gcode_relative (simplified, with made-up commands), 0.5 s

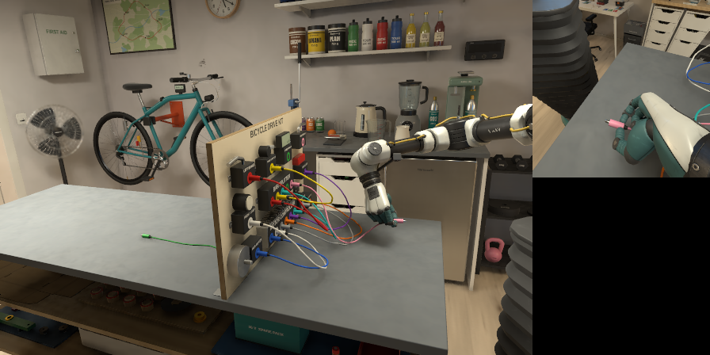R 277 -430 63, -52 6 -86, 42 89 -19, 2, tips 18 34 106, 19 56 108, 7 45 63, -10 43 56, -22 41 51. Base. Camera 771 607 560, -9 -95 -29, -99 11 -5

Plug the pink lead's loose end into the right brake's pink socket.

G91 G1 X36.1 Y-35.5 Z20.0 A-8.2 B0.3 C-18.0 S0.0
